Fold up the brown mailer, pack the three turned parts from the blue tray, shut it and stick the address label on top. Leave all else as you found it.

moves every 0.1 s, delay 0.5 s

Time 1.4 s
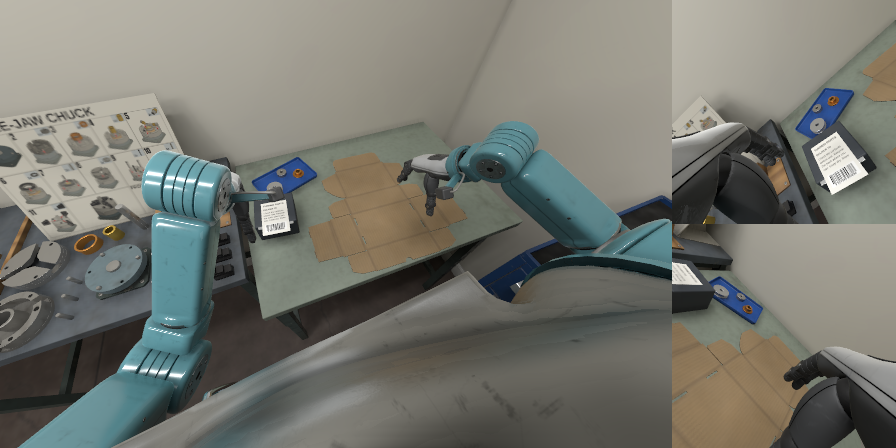C556 R549607342500600500459500591096t515488623i521606624m504606625e613582278 L452598320500600500541500409096t515512623i521394624m504394625e438600252 E476557

hold
R499500500
R497501501500499500500
R492502502499496501500
R486502504499494501500
R482503506499493502500e497495517
R479504507498491502500e497492520
R477505507497489502500e496491523
R477505508498489501500e495489525
R479507509498489500500e496486525
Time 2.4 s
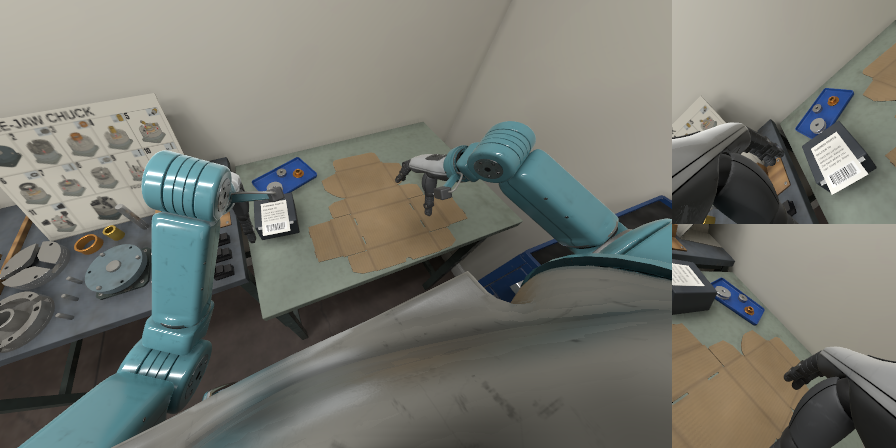C556 R546607343499600499456500590096t515488623i521606624m504606625e612582281 L452598320500600500541500409096t515512623i521394624m504394625e438601252 E476557

R482507511497490500500e496482525
R487507512497491499500e497479524
R494508514498493498500e499476522
R501508517498495498500e500475519
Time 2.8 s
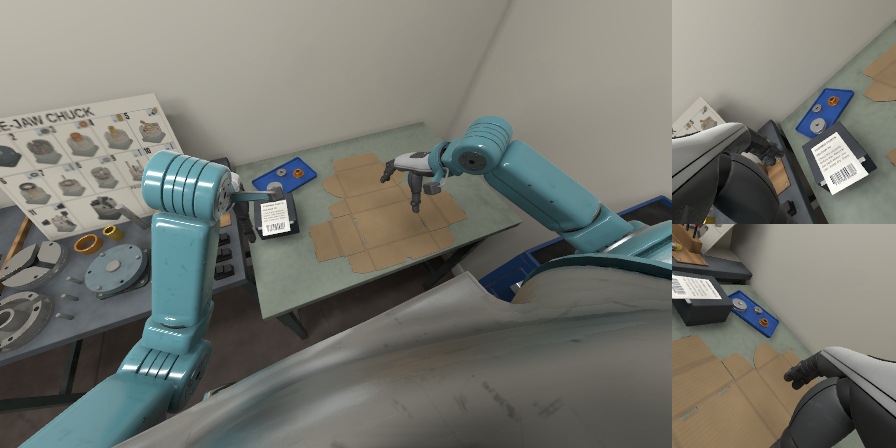C556 R537609346498600496444502583096t515488623i521606624m504606625e611578290 L452598320500600500541500409096t515512623i521394624m504394625e438601252 E476557

R508507519498498497500e502474515
R515506521499500497500e503473512
R521505522499501497500e504474508
R525504522500503498500e505475505
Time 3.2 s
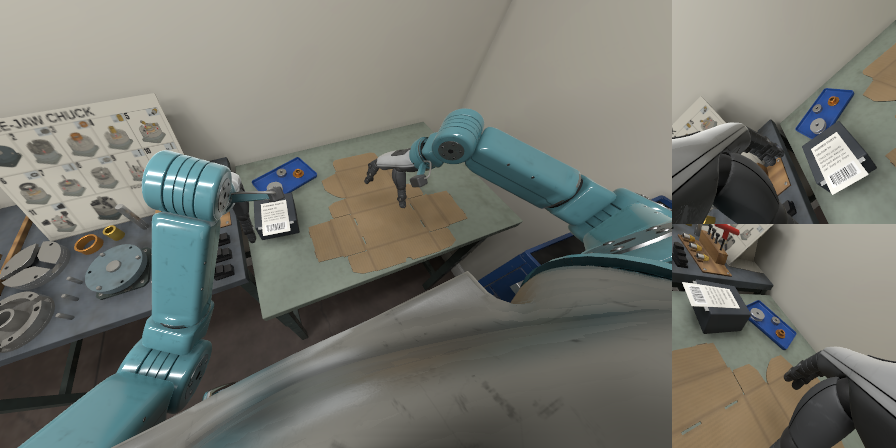C556 R531612350500600492433506574096t515488623i521606624m504606625e609570301 L452598320500600500541500409096t515512623i521394624m504394625e438601252 E476557

R528503521500505498500e505477503
R529502520500506498500e505483500
R528500518501506498500e505484499
R525500515501505499500e505486498
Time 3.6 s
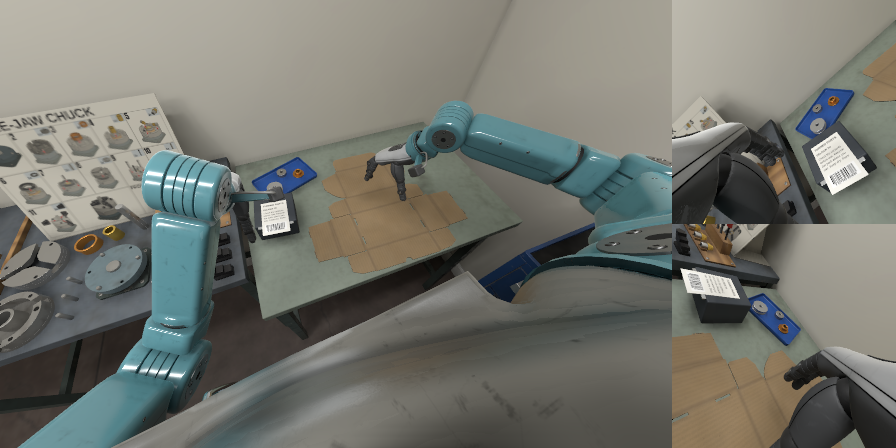C556 R535615358505599490432511572096t515488623i521606624m504606625e610559306 L452598320500600500541500409096t515512623i521394624m504394625e438600252 E476557

R522499512501505499500e504489498
R517499509501504500500
R511499505
R505500502500501500500
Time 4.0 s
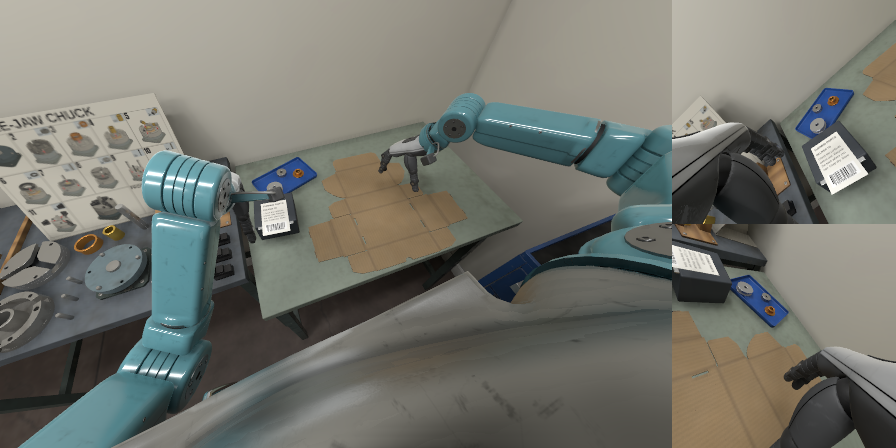C556 R547616367507599489437513577096t515488623i521606624m504606625e612551306 L452598320500600500541500409096t515512623i521394624m504394625e438601252 E476557

hold
hold
hold
L502500501500501500500
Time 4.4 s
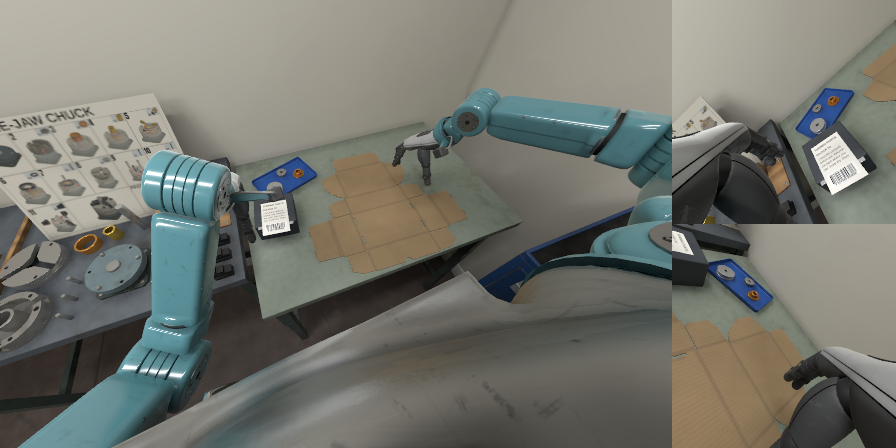C556 R555615372507599490442512581096t515488623i521606624m504606625e614548305 L452598320500600500541500409096t515512623i521394624m504394625e438600252 E476557

L507502506501503500500e491496504
L516507513501507500500e478490508
L520516517500509500500e466484512
L518526515497508499500e460478513
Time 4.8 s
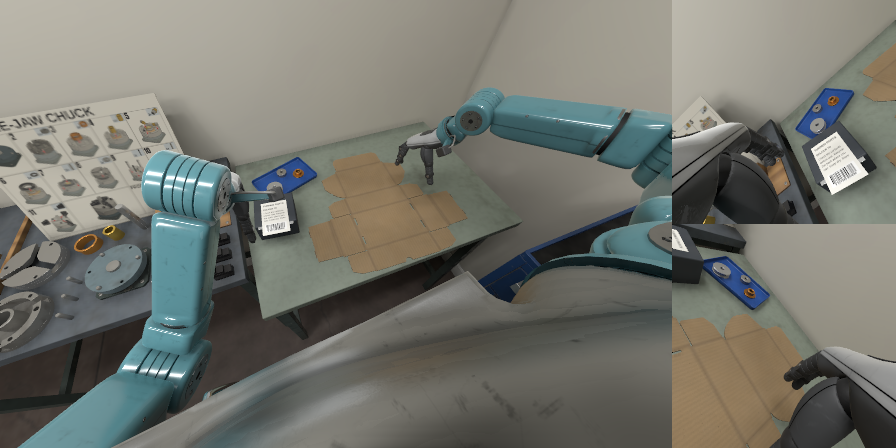C556 R556615372507599490443512581096t515488623i521606624m504606625e614548305 L452598320500600500541500409096t515512623i521394624m504394625e438600252 E476557

L510534509494504497500e458475512
L499535504492500496500e462475509
L492529500492497497500e471480505
L492517499494497498500e483487503
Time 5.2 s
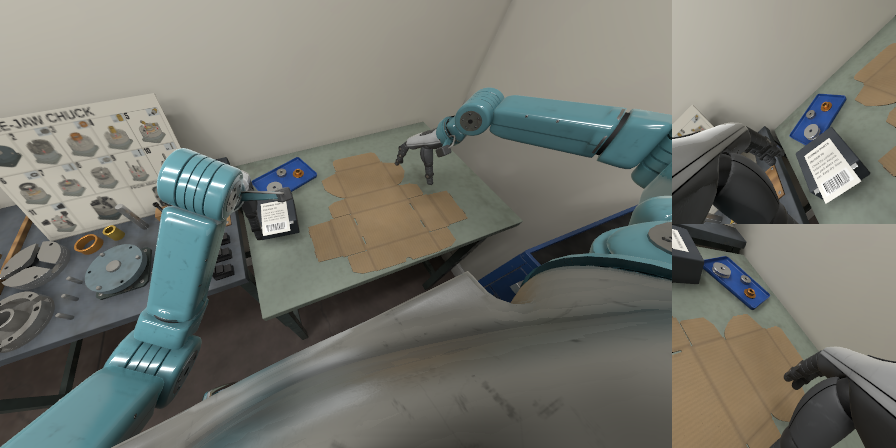C556 R556615372507599490443512581096t515488623i521606624m504606625e614548305 L458601324499600501533501406096t515512623i521394624m504394625e430597255 E476557

Le492495501
hold
L500500500
L500500500
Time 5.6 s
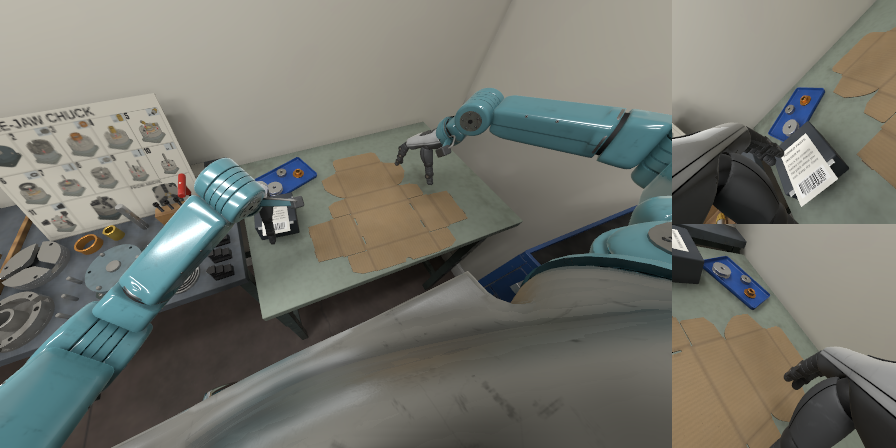C556 R556616372507599490443512581096t515488623i521606624m504606625e614548305 L459614326502600491531490406096t515512623i521394624m504394625e416587259 E476557

hold
E498494
E494484
E492478
hold
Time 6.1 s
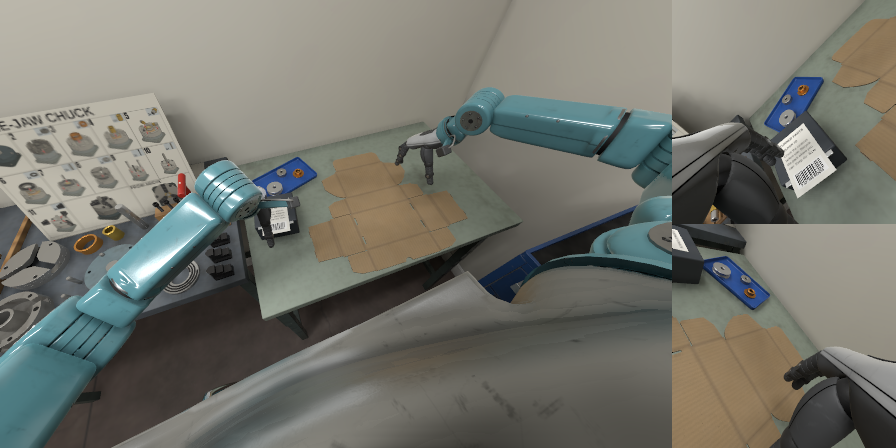C556 R556615372507599490443512581096t515488623i521606624m504606625e614548305 L458616326504599488532488406096t515512623i521394624m504394625e414586259 E476557

hold
hold
hold
hold
hold
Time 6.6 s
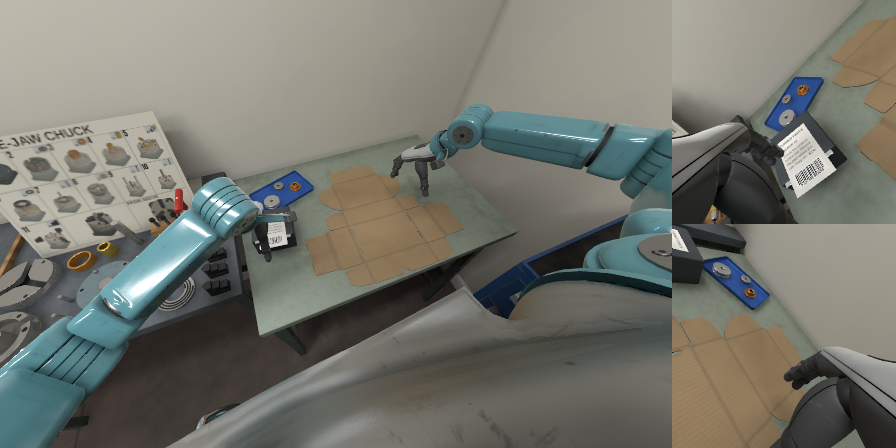C552 R552616372507599490441512580096t515488623i521606624m504606625e612549307 L456617324504599488535488407096t515512623i521394624m504394625e413587256 E474553

hold
B500498498
B502490486
B505478468
L503500502500500500500 B507468454
B507465451
B506471459
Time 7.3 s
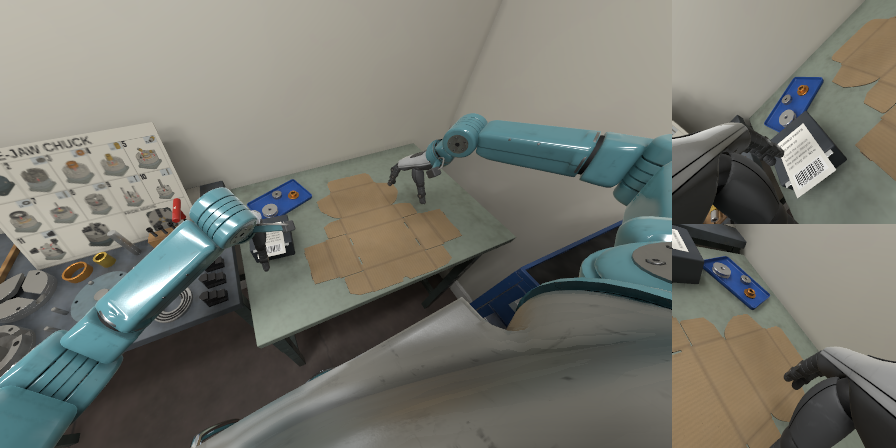C552 R552617373507599490441512579096t515488623i521606624m504606625e612549308 L456617324504599488535488407096t515512623i521394624m504394625e413587256 E474552

B504483476
hold
hold
L498500499
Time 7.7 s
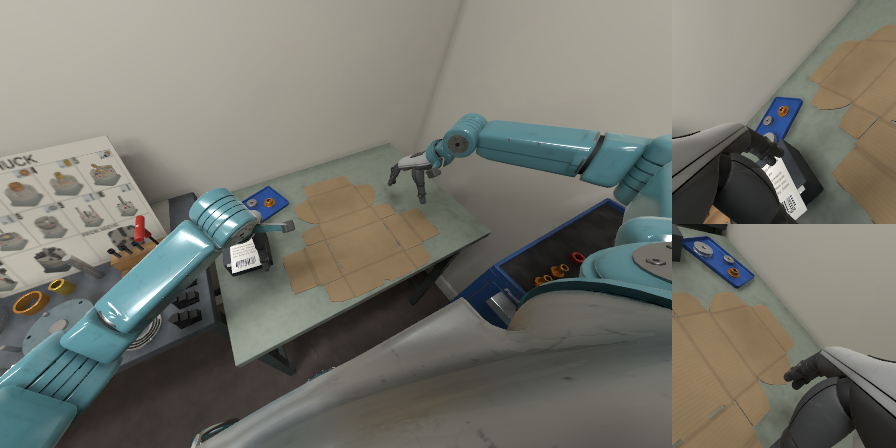C552 R552617372507599490441512579096t515488623i521606624m504606625e611549307 L456617323504599488535488407096t515512623i521394624m504394625e413587255 E474552

hold
hold
hold
hold
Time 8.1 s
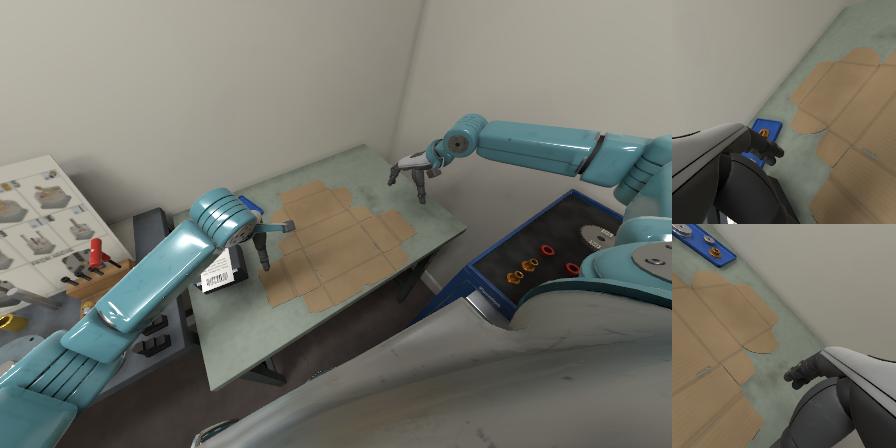C552 R552617372507599490440512579096t515488623i521606624m504606625e612549307 L456617324504599488535488407096t515512623i521394624m504394625e413587256 E474552

R495518503t500502501i500499501m500499500 L500518506t500496501i500505501m500505500
R490536506t500510503i500494502m500497501 L501536513t500493501i500507501m500508500
R486546508t500504501i500496501m500496500 L501546516t500490501i500508501m500512500
R486545508t500510502i500490502m500494500 L500544517t500492500i500507500m500512500
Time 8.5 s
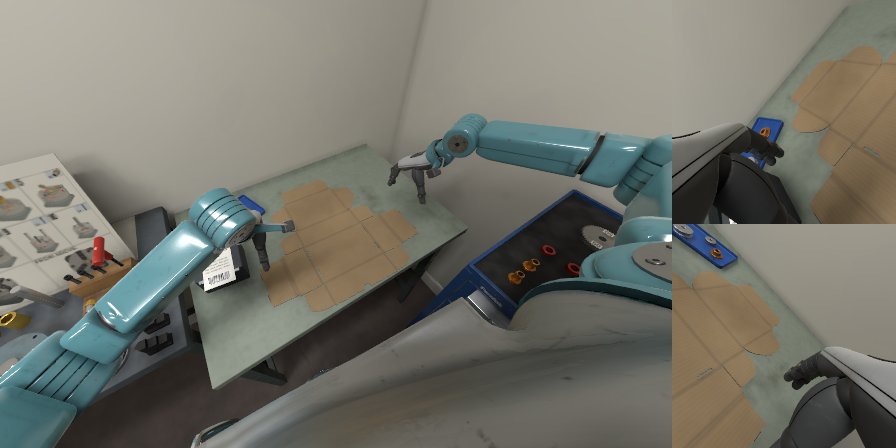C552 R552617372507599490441512579096t515488623i521606624m504606625e612549307 L456617324504599489535488407096t515512623i521394624m504394625e413587256 E474552

R487544508t500500499i500500499m500500499 L500545515t500489500i500510500m500512500
R488542507t500501500i500503499m500500499 L501542515t500490500i500511500m500505500
R492533504t500511501i499500500m500496500 L500533509t500494500i500504500m500505500
R497522502t500498499i500507498m500497500 L500522504t500499500m500501500
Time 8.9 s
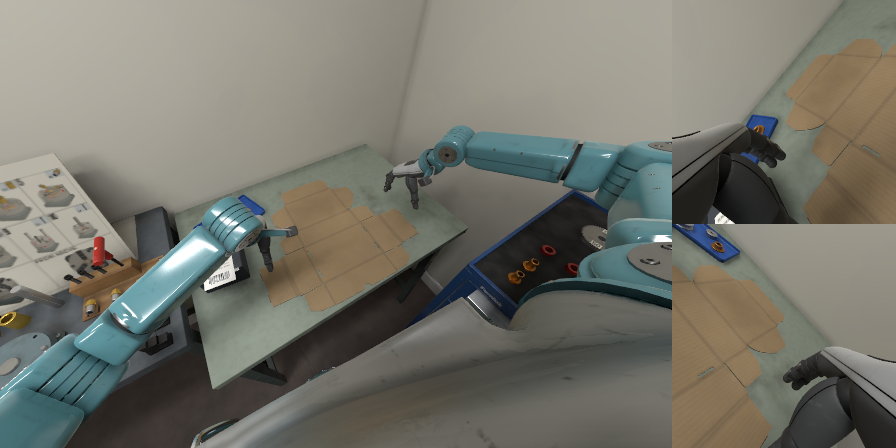C552 R548629375507599490441513579094t515494625i521602626m504604626e607555311 L456629328504599488535487407088t515505624i521402625m504402625e416590255 E474552

R500516500t499500500i500506498 L500516500t500493500i500503500m500504500e502502499
R500514500t500492499i501505498 L500514500t500498500i500502500m500501500e501501499
R500509500 L500509500t500494500i500503500m500502500
L500504500t500502500m499500500
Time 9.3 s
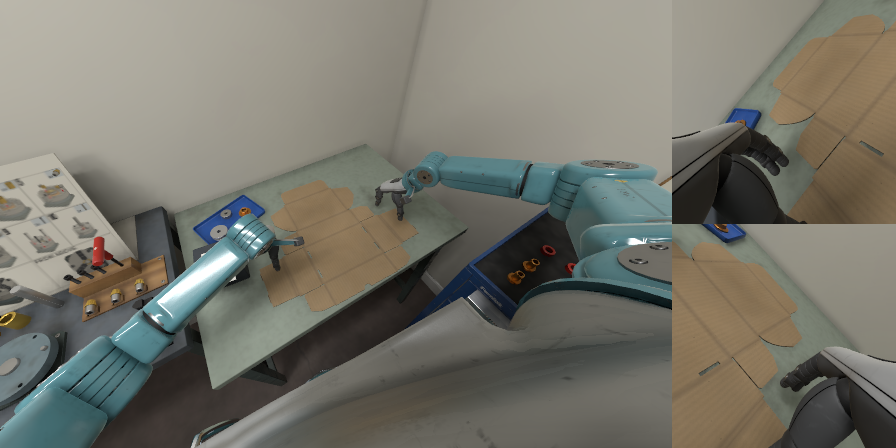C552 R543645377507599490441513579085t515498625i521595627m504601625e599565315 L456646333504599488535487407066t515494624i521413626m504412625e422593255 E474552

Ri500508497 Lm499500500
Ri500509497m500501501 Lm500499500
Ri501509496 Lm501500500
R501502497i501504497 L501501498
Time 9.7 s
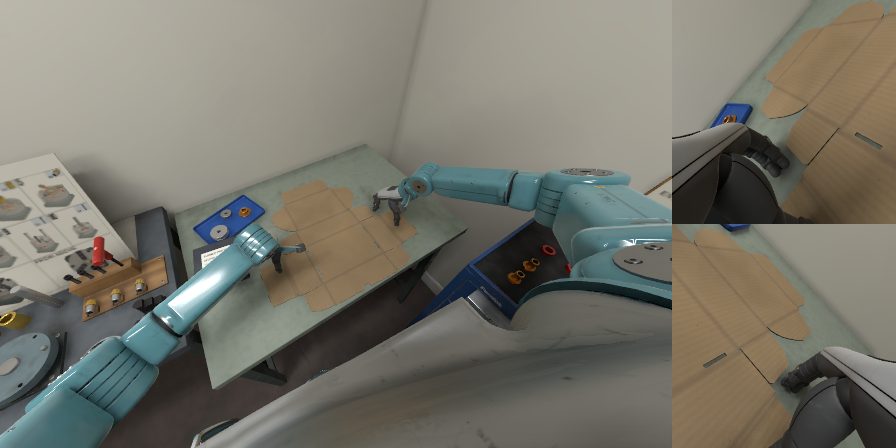C552 R543651378507599490441512579087t515495625i521596627m504598625e597567315 L456651334504599489535488407060t515490624i521415626m504415625e423594254 E474552

R503502494i500501499 L503501494
R505502491i500497500m500501500 L504501492
R506502490 L505501491
R502501489499499499500 L503501487499499500500
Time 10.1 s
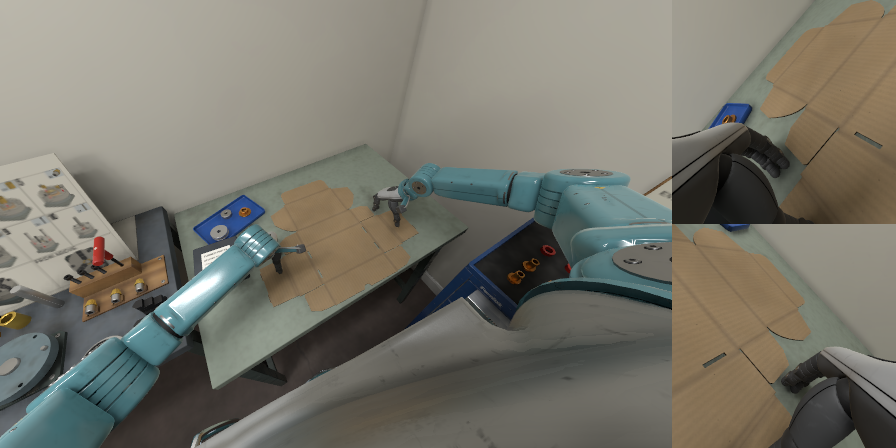C552 R543651378507599491441511580091t515494625i521600626m504598625e597567315 L456651334504599489535488407062t515492624i521415625m504415625e423594254 E474552

R497501488499498499500m500497501 L500501481499497500500
R492501487499496499500 L497501477500496500500
R490501486499495500500m501497501 L497501475500496500500
R489502486499495500500 L497501475499496500500
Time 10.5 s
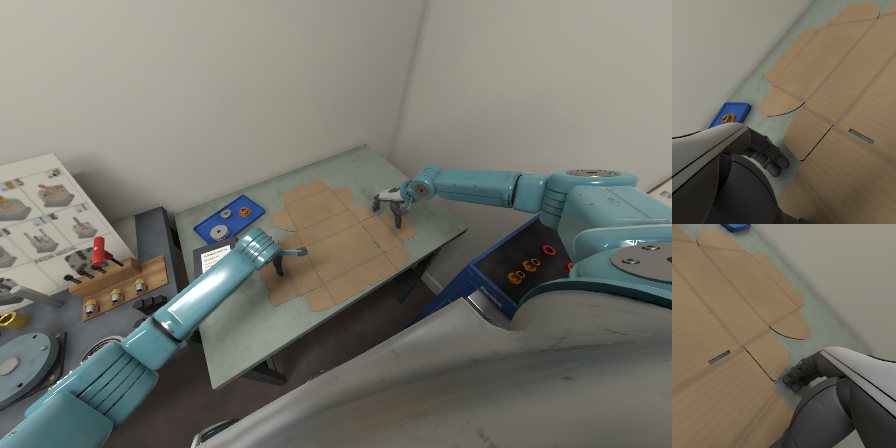C552 R545651375507599491441511580092t515494625i521600625m504602625e599567314 L457651331504599489535488407062t515492624i521414625m505415625e422595253 E474552

R489502487499496500500 L497501475499496500500
R489501487498496499500m501499500 L497501476499495500500m499500500
R489501486498495499500 L497501475499495500500e491504485
R489502486499495500500 L497501475499495500500
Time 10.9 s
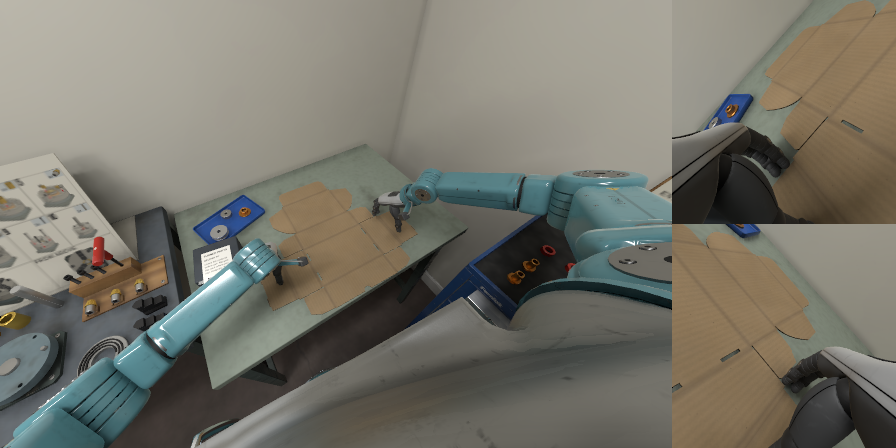C552 R542650371507599492437511577091t515494625i521599625m503600626e601566313 L457651323505599490539489409062t515492624i521415626m505415625e419598247 E474552

R489502487499495500500 L497501475499496500500i500501499
R491501489499496500500m501501500 L497501481499497500500
R494501493i501502500e498498503 L499501489499498500500m501500500
Li500501500
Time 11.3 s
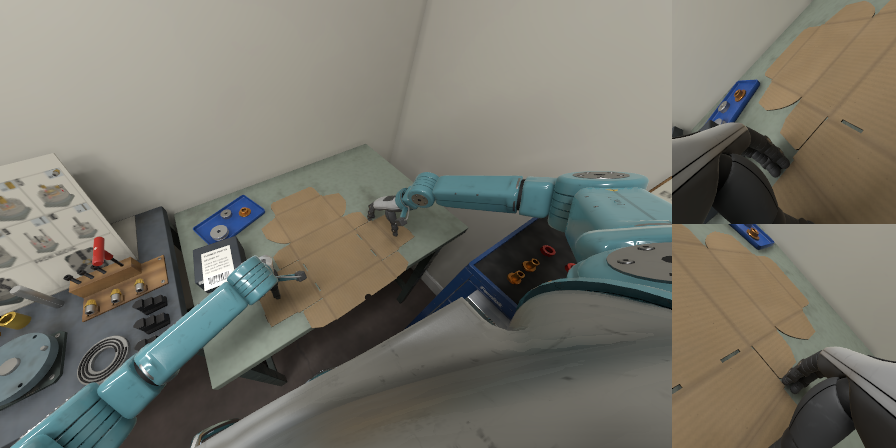C552 R538650366508599492433512573090t515494625i521599625m504598626e601567312 L456651312505599490545489411062t515492624i521415626m504415625e416601240 E474552

Rm500501500
Ri501502499 Li500501501m500501500
R499499500498498499500 L500499502499503500500t500497500i500502501m500503500
R498489509494490496500 L498487509496516499500t500496500i500504501m500501500
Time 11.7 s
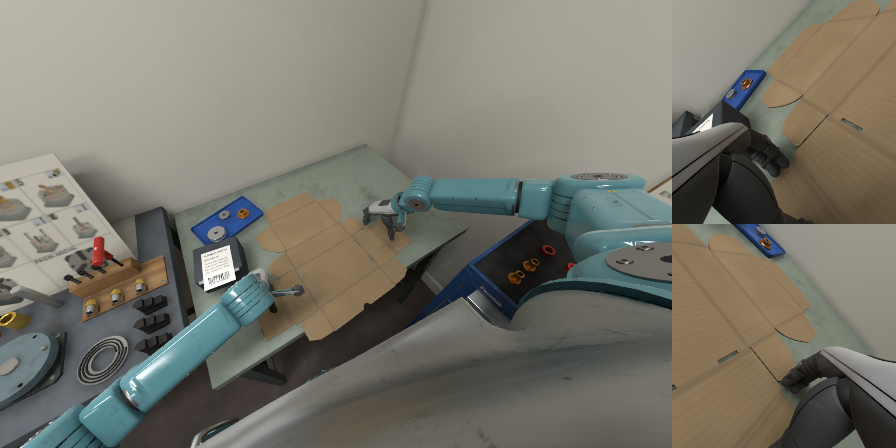C552 R535651362508599492429511570090t515494625i520598626m504598625e601567312 L455651305506599490549489414062t515492624i521415625m504414625e414602235 E474552

R494477517490480493500m500501500 L499474517493531499500t500488500i500509500m500503500
R484474517490474490500i501501500 L509473516491540502500t501477497i500516498m500507499
R475482508491471488500 L521482508491542504500t501474495i499517497m500510498e496477531
R469489502493471487500i500499500 L531489501491541506500t500506500i500496500m500502500e505480532
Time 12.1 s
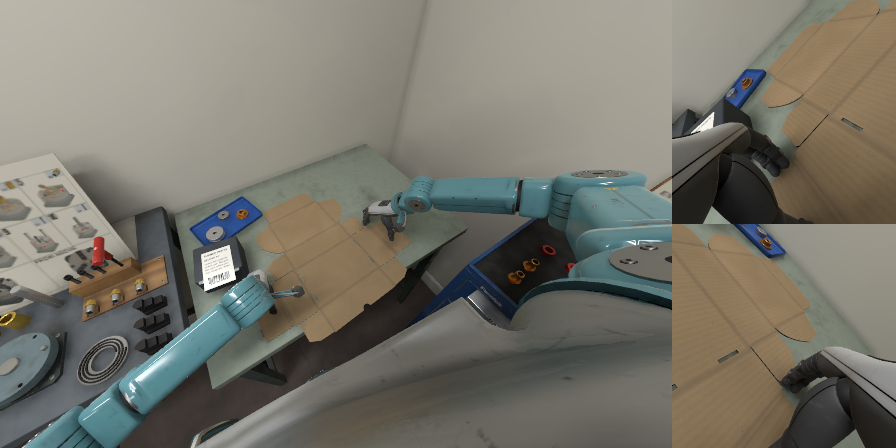C552 R535650362509599491429512569090t515494625i520599625m504599625e600566313 L455651305505599490548488413062t515492624i521415625m504415625e413602235 E474552

R466492499494471486500 L534492498491541507500t499514502i500491501m500500501
R464494498494471485500 L535493497491541507500
R465495497494471485500 L535493497491541507500t500505501i500498501m500501501
R465495497495471486500 L535494496491541507500t500501500m500501500
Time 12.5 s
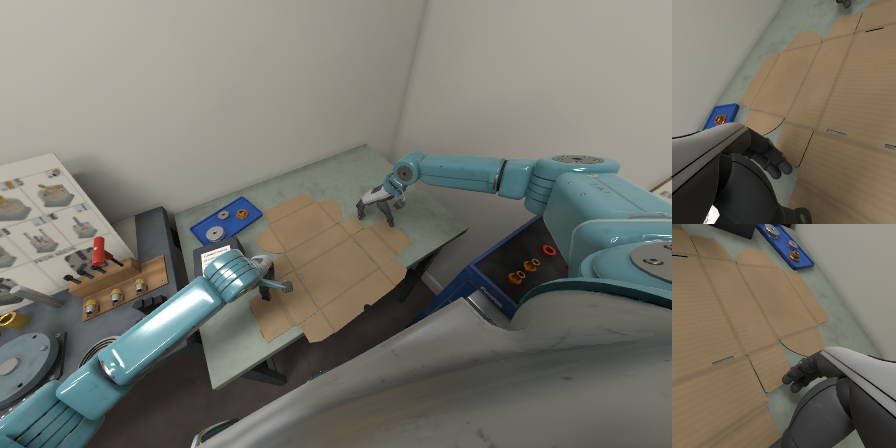C552 R530642367526595484413530540091t515494625i522600625m504600625e589565322 L459642309494597478501478403029t516470622i521431624m504422624e409593245 E474552

R466496497495471486500 L535495494491542507500t500499500i500502500m500502500
R468504497495474487500 L535497491493542507500
R473511497496478489500 L533499488495542507500t500498500i500502500m500502500
R484509498498486493500 L532503484498542507500t500496500i500502500
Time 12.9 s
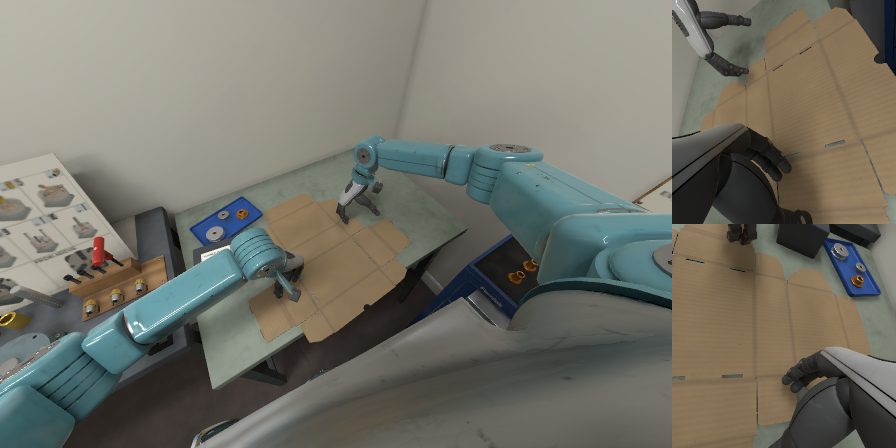C552 R516639367550586492413550499091t515494625i521599625m504600625e565565329 L472639308470592476450463422047t515484624i521422625m504422625e416587258 E474552

L531506480500542506500t500498500m500502500
L530508477502542506500t500496500i500503500e523506500
L530510474502541506500t499500500i500501500m500501500e525518491
L530516470501534505500t500501500e527529481
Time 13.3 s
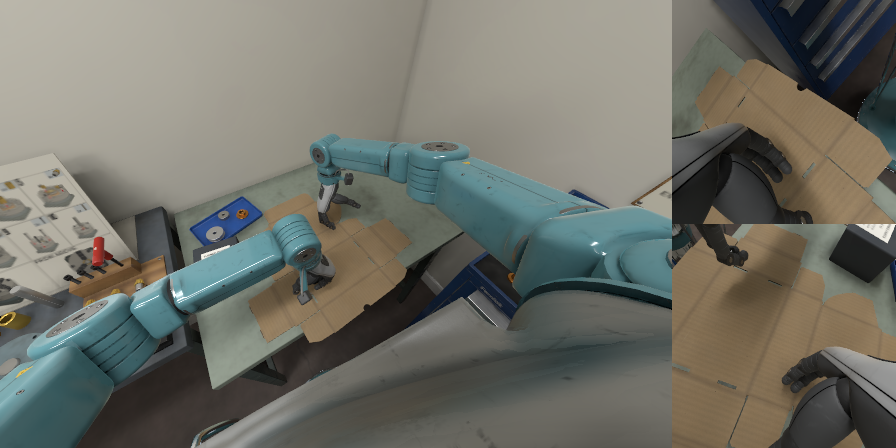C552 R504640366565576507431563465091t515494625i521599625m504600625e537566328 L485637305450586491420450467044t515483624i521424625m504424625e428581267 E474552

L529521468501525503500t500501500i500499500e526531476
L519515479501514501500e517520483
L507506492
R499501500
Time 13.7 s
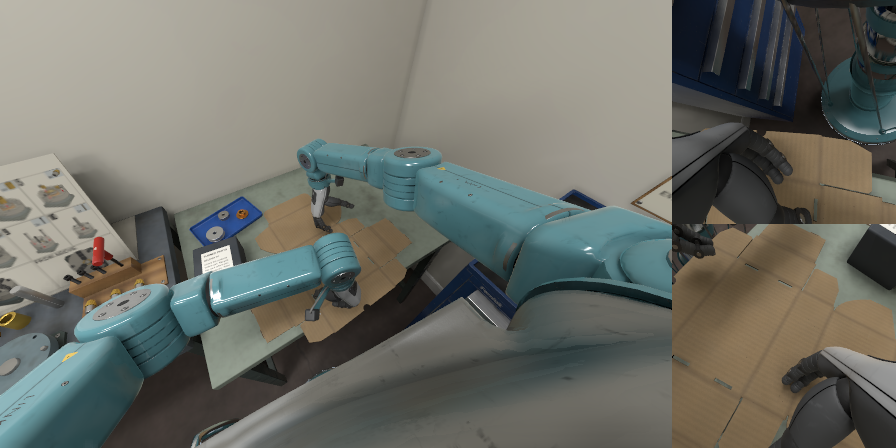C552 R503640366566574510434564461091t515494625i521599625m504600625e532566326 L498640297447581525420442516038t515479624i521427625m504426625e439584268 E474552

hold
hold
hold
R501504500 L500509500e503507493
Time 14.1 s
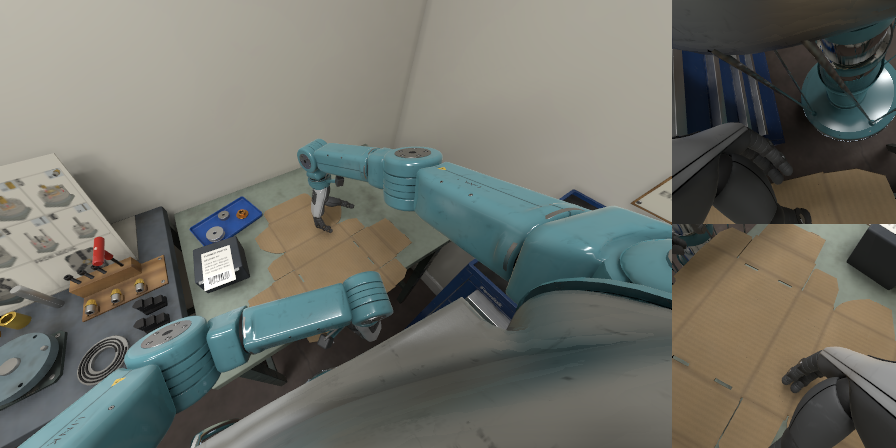C552 R503640366566574510434564462091t515494625i521599625m504600625e532566327 L506646289452579538428440534040t515481624i521426625m504426625e446592261 E474552

R501509500499501500500 L499517501e505512488
R500511500 L498520503e504511489
R500510500 L495516507e502508492
R501507500500500499500m499501500 L491510512e499503497
Rm499504500 L490501515
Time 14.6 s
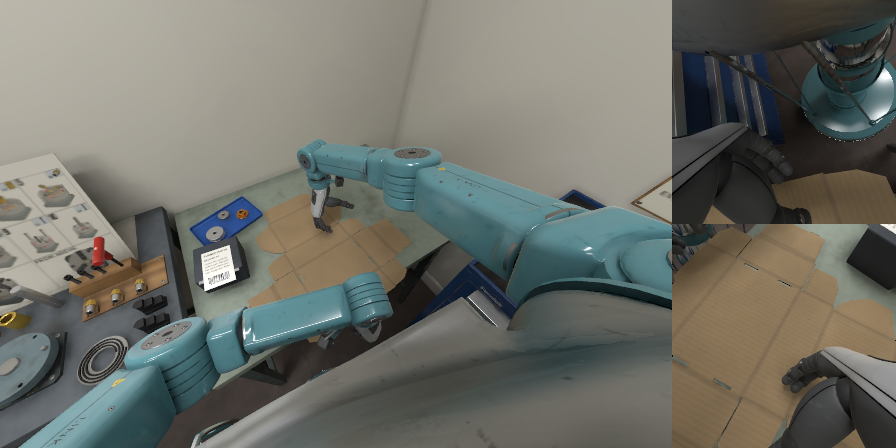C552 R503641366566574510434564462091t515494625i521599625m504600625e532566326 L506646289452579538427440534040t515481624i521426625m504426625e446593260 E474552

Rm498505500 L491481514
Rm498506500 L493463510
Ri499502500m498507500 L493454510501498500500e490483517
R503505501m498508500 L491454512502495499500e485473524
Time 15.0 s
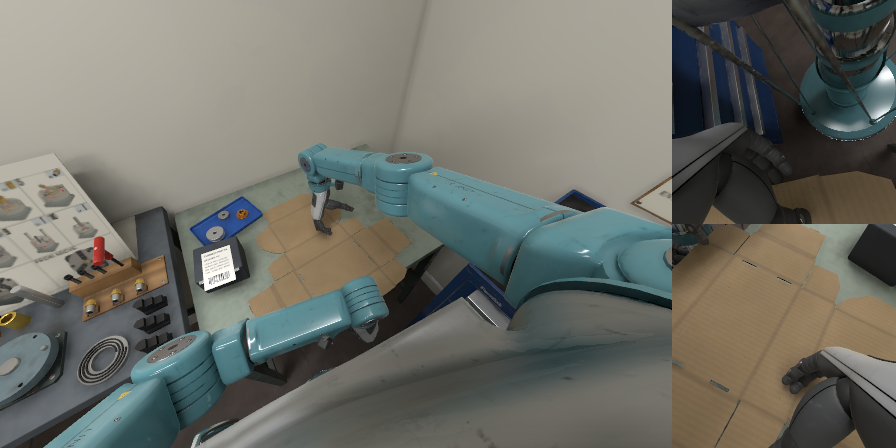C552 R502644366566575509433563461088t515494625i522598625m505596625e528568325 L505653291452579538427440534040t515481624i521426625m504426625e447597257 E474552

Ri500503500m498509500 L488456516502494498500e480464529
Rm498509500 L486457520502493498500e479459528
Ri499504499m499510500 L483460524503492498500e479460523
Ri499505499 L481463526503492498500m500503499e480462518
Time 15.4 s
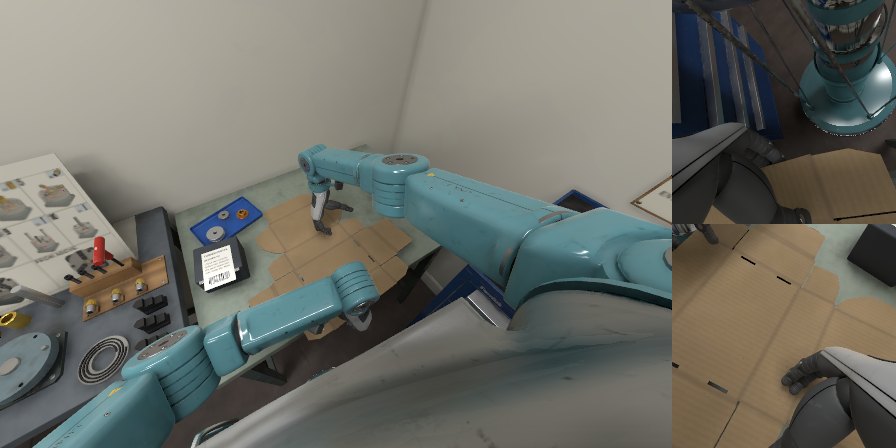C552 R502644366566575509433563461088t515494625i521598625m505595625e527568324 L501644296452579538427440533040t515481624i521425625m504425625e443592262 E474552

Ri499505499m499511500 L479466529503492498500e480461514
Ri499506499 L477469532503493498500m499504499e481460512
Rm499512500 L476474535e484464509
Ri499506498m499512499 L475479537e487467507
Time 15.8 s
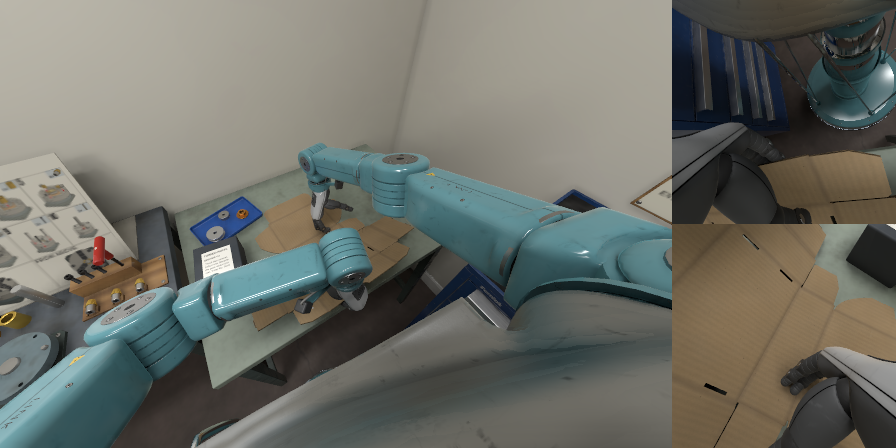C552 R502643366565575508433563461088t515494625i522597626m504596625e527568325 L496625303451579537423441525041t515481624i521425625m504424626e435577272 E474552

L474483538m500504500e491471505
Ri498507497m499513499 L473487540e494480503
L472493541
Ri498507498m498514499 L474498538
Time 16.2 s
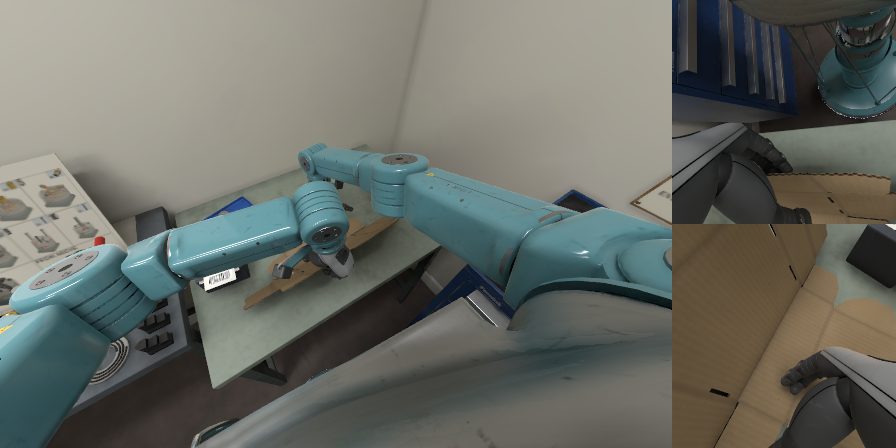C552 R502644366565575508433563461088t515494625i522597627m504597626e527568325 L487612314450579535419443515040t515480624i521426625m504424625e427561277 E474552

L483500525
Rm498515499 Lm500501499
hold
L502501498m501500499
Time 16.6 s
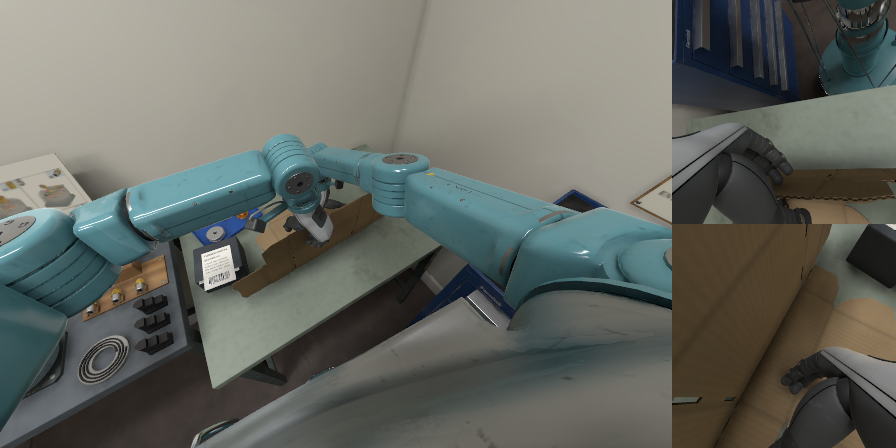C552 R502643366565575509433563461089t515494625i521598626m504597625e528568325 L477605330450579535419443515039t515480624i521426625m504426626e425553279 E474552

Rm498516499 L512502484
Rm498516498 L524503467
Ri500504499m497516498 L530508458m500499501
Ri501503499m497517498 L531513457
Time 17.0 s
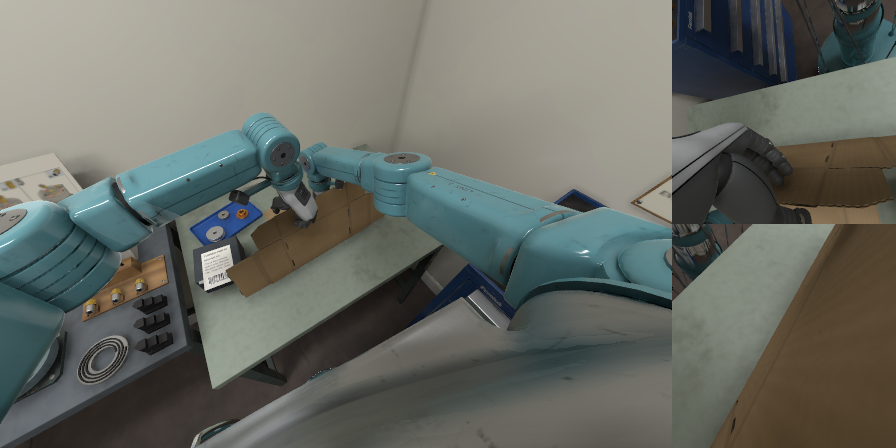C552 R502643366565575509433563461090t515494625i520600625m504597625e528567325 L471605338450579535419443515039t515480624i521426625m504427625e426552279 E474552

L529521459
R502506499500500499500i501502500 L527524463m499499500
R502501496499500504500 L519522472
R502494492497499510500i501501500m496517498 L512516481
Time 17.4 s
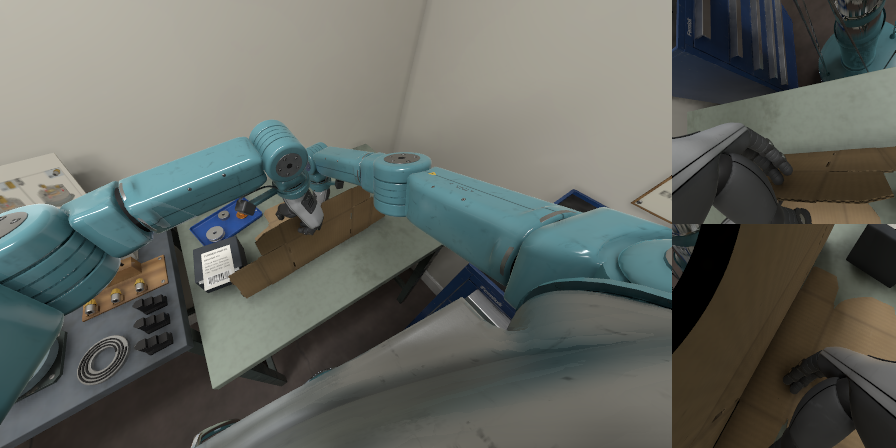C552 R502643366565575509433563461091t515494625i520601625m505598625e528567325 L478605328450579536419443514039t515481624i521426625m505427624e425554279 E474552

R502488489496498513500i500498500 L508513486
R501486485495497515500i500497500m499508498e545496508 L507515484e504515495
R500487477495497521500i500497500m502491501e554499504 L508521481e505527490
R499491469495497525500m503486502 L508527478e506537485
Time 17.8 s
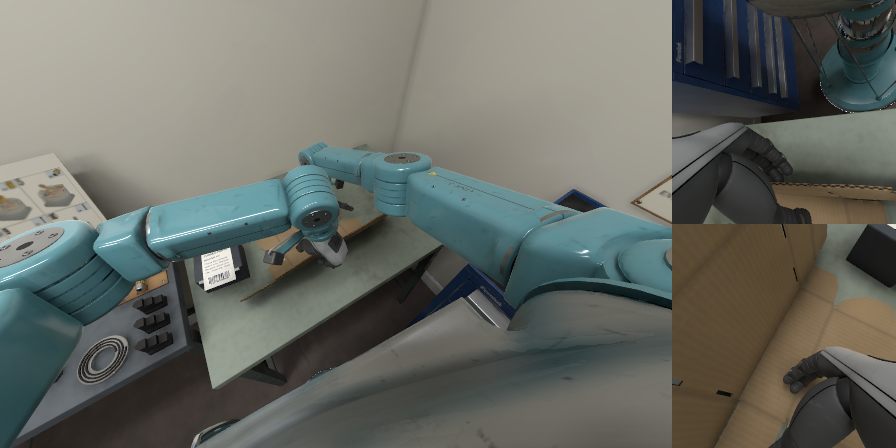C552 R502643366565576508432562461091t515494625i521602625m504598625e532568326 L489613312450579536420442514040t515480624i521426625m504426625e428561278 E474552

R499498465496497524500m503488502 L507531478e506541481
R497505465497498522500m501494501 L505533480e506541477
R494511466497499519500 L503535484e507540475
R494517468497499516500 L503536488e508537473
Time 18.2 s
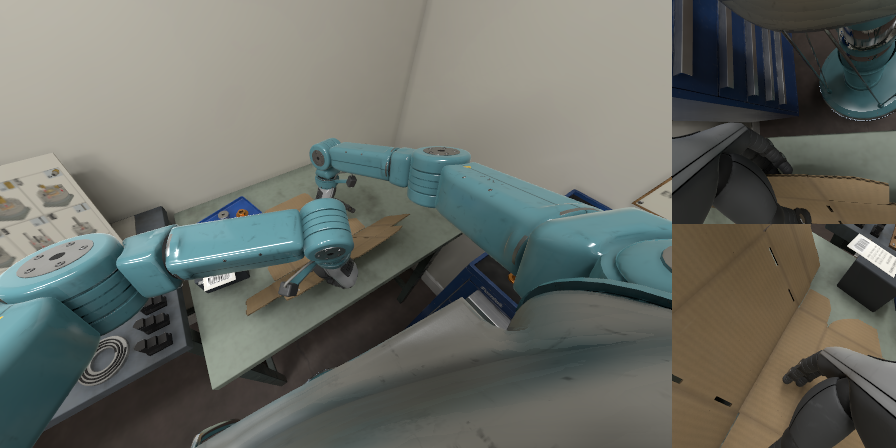C552 R502639361548588506423545455096t515494625i521600625m501614623e553567330 L493620305450579535419443514040t515481624i521426625m504425625e430568275 E474552

R495523472498499512500m500499500 L505535493e510529477
R496525479498500509500 L506530497e510521482
R497521488 L504517499e506511490
R499515496 L501506500
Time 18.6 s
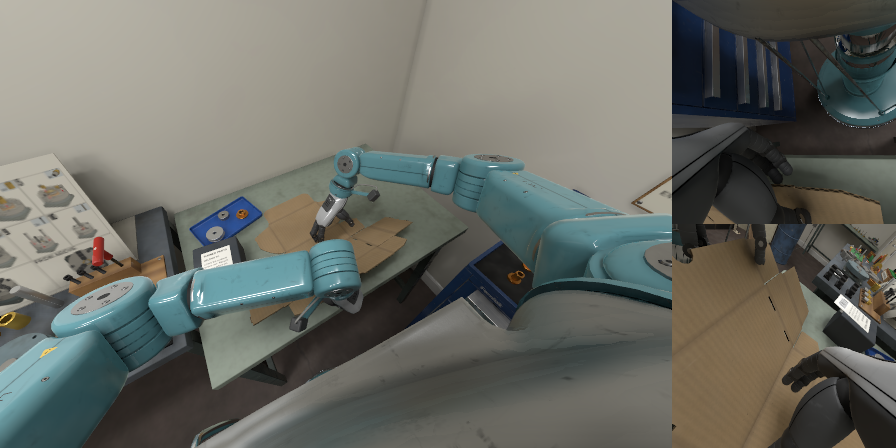C552 R500640346516599503414515451091t515494625i521599625m504600626e572572325 L495633296450579535419443514040t515481624i521426625m504425625e433585266 E474552

R500512500 L500500501
R501512500
R502511500t499502500 Lm500501500
Rt499503500
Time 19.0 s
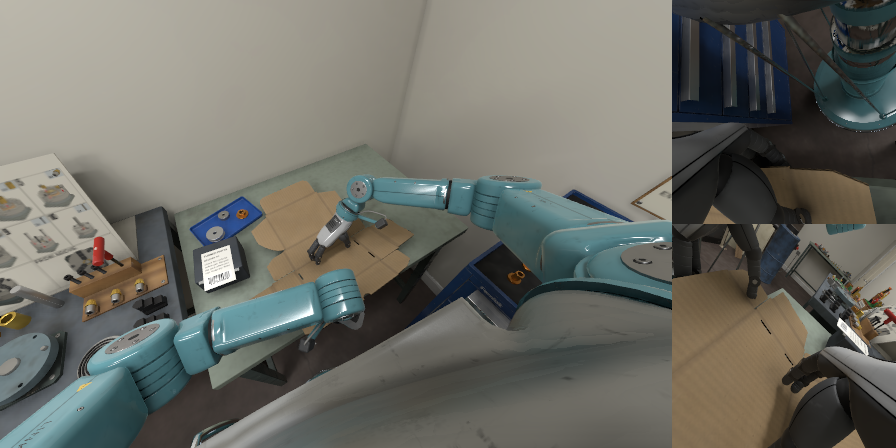C552 R497649336500600500413500450091t515494625i521599625m504600626e576578320 L497647293450579535420442514040t515481624i521426625m504425625e436594259 E474552

Rt498504500 Lm500502500
Ri500501501
Rt498505501
R502510500t498506501 L499492504m500503500
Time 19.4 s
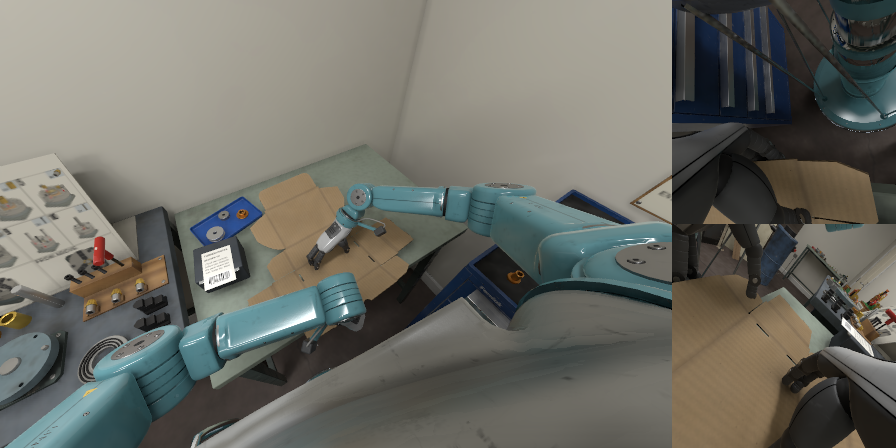C552 R496651336499600500413499450092t516492624i521599625m504599625e575579321 L497647294450579535420442514040t515481624i521426625m504424625e437594259 E474552

L498482508
Rt497506502 L494478515
Rt497507502i499500499 L489480520
L484486526m499505498
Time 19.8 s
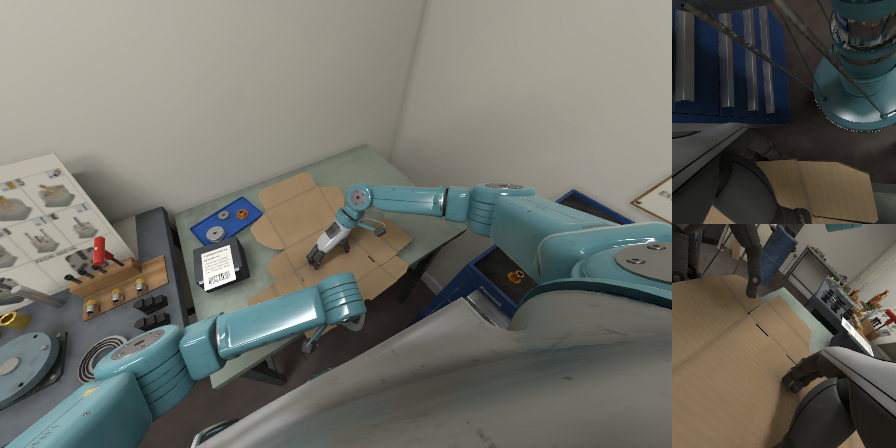C552 R496651336499600500413499450093t516492623i521599626m504600625e575579320 L497647294450579535420442515040t515480624i521426625m504425625e437594259 E474552

Ri501502499 L482492528m499508498
Rt499507501i502498501m500499500 L481500530m499510497
R506516497499498500500t500510502i503495502m500497500 L481506531m498512497
Ri504493502 L484507525m498514497e492492506
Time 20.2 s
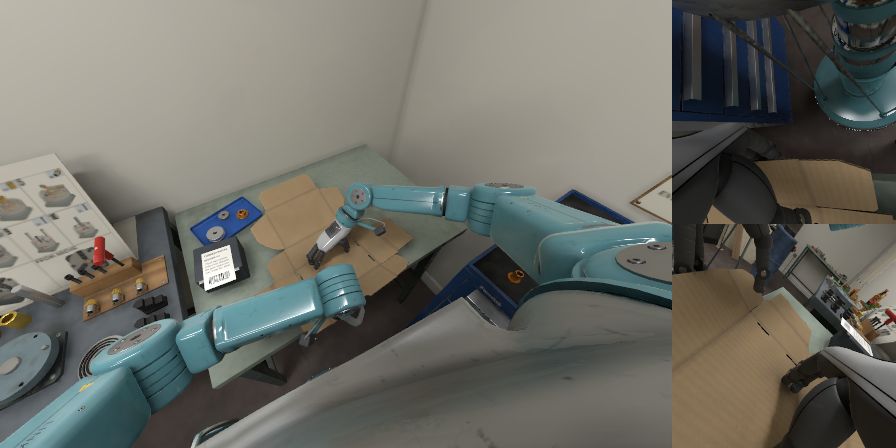C552 R496650337500600500413500451092t516492624i521599626m504599625e574579321 L496641297450579535420442515042t515480624i521426625m505422627e435591262 E474552

Ri505493502 Lm498515497e494493505
Rt503508502i506494502m501499500 L492501512m498515498
Rt503507502 Lm497516497
L498499502m497516497
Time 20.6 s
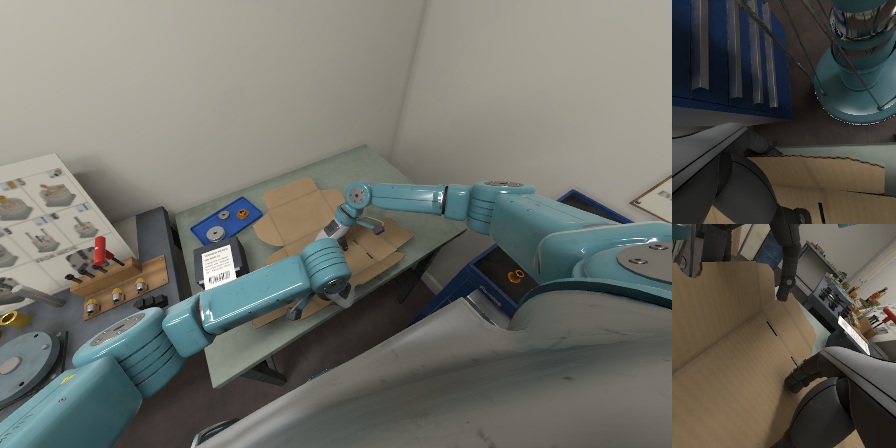C552 R495649338500600502412500452092t513493624i516602625m504599625e574579321 L490638306451580535419443517043t515481624i521426625m506419626e432588264 E474552

L506495491m497517497
Rt503509502i506493502 L514496481
Rt503511502i506492502m501498500 L519500474t500501500i500499500m499513497
R509513495t503521502i505485503m501495500 L515492475500498499500
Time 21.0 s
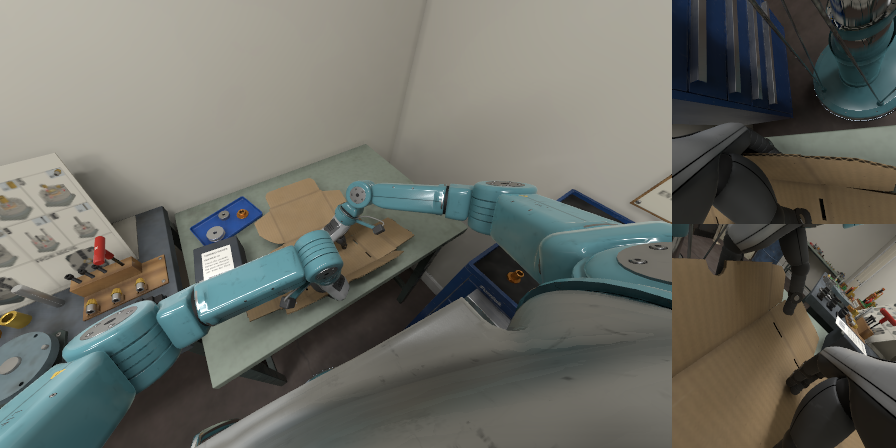C552 R495649338498600502412500452091t512494624i514602624m503597625e575579321 L489639308452580536419444518042t515481624i521426625m507421625e431586266 E474552

R510505496t504533501i504478503m500490500 L508479480500497497500
R511502497t505543499i503471503m500488500 L502475487499494493500t500503500i500497500m500503498e489497499
R511503497t506538496i502472501m500490500 L498482492497491488500t500499500i500501500m500503498e481495499
R511506498t505526494i502476498m500491499 L497491496496489486500t500505500i500496500m500496499e478499494
